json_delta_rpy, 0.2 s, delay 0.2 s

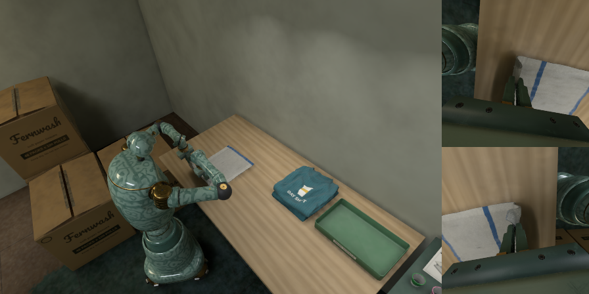R 403 -106 131, 9 1 -100, -99 -4 -9, 5. L 395 111 132, 9 1 -100, 99 5 9, 5. Base. Camera -33 -1202 1428, 35 66 -67, 81 -57 -14

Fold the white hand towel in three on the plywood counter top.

{"right": {"position": {"x": 23.6, "y": 0.8, "z": -10.6}, "rotation": {"roll": -0.1, "pitch": -2.3, "yaw": 0.0}}, "left": {"position": {"x": 22.7, "y": 1.0, "z": -10.1}, "rotation": {"roll": 0.0, "pitch": -2.6, "yaw": 0.0}, "grip": 0.04}}
